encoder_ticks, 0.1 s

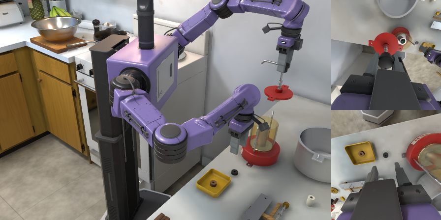R joints 82 44 99 111 46 118 47, 459 -133 953, 0 0 -100, 35 94 0, 50. L joints 136 14 52 64 -4 -113 52, 565 118 1181, 0 0 -100, -35 -94 0, 40. Torso joints 744. Base. Camera 528 -1101 1662, -29 81 -51, 94 34 0
2978,2546,3180,3306,2574,3388,2583,50,3596,2212,2640,2781,2001,759,2644,40,744,0,0,2048

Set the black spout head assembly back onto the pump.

2913,2547,3157,3301,2544,3316,2614,50,3602,2124,2653,2761,2040,779,2692,30,744,0,0,2048
